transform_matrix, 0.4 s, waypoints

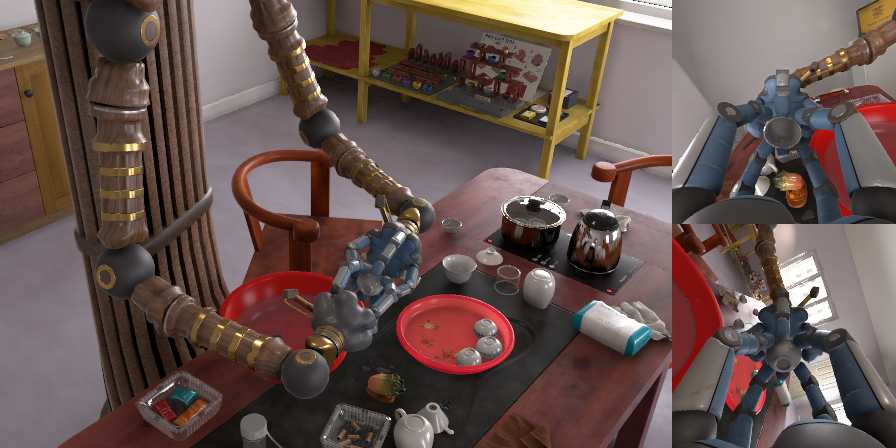R 532 -151 224, 1 100 0, 93 -1 38, 47, tips 0 -33 179, 32 0 179, 0 34 179, -34 0 179. L 531 -135 222, -1 -100 0, -93 1 38, 51, tips 0 35 179, 37 1 180, 0 -36 180, -35 1 179. Base. Camera 955 -1294 1108, -34 78 -52, 91 41 2
right matrix: -0.380 0.925 0.006 0.532 0.002 -0.006 1.000 -0.151 0.925 0.380 0.000 0.224; gripper: 0.047; thumb: 0.000 -0.033 0.179; index: 0.032 0.000 0.179; middle: 0.000 0.034 0.179; ring: -0.034 0.000 0.179
left matrix: 0.378 -0.926 -0.008 0.531 -0.006 0.006 -1.000 -0.135 0.926 0.378 -0.003 0.222; gripper: 0.051; thumb: 0.000 0.035 0.179; index: 0.037 0.001 0.180; middle: 0.000 -0.036 0.180; ring: -0.035 0.001 0.179
base: 0.000 0.000 0.000

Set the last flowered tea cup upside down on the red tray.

right matrix: -0.377 0.926 0.015 0.534 0.028 -0.005 1.000 -0.167 0.926 0.377 -0.024 0.220; gripper: 0.032; thumb: 0.000 -0.027 0.176; index: 0.025 0.000 0.176; middle: 0.000 0.026 0.176; ring: -0.024 0.000 0.175
left matrix: 0.363 -0.931 -0.025 0.531 -0.045 0.009 -0.999 -0.093 0.931 0.364 -0.038 0.222; gripper: 0.072; thumb: 0.000 0.045 0.179; index: 0.046 0.000 0.180; middle: 0.000 -0.046 0.180; ring: -0.045 0.000 0.179
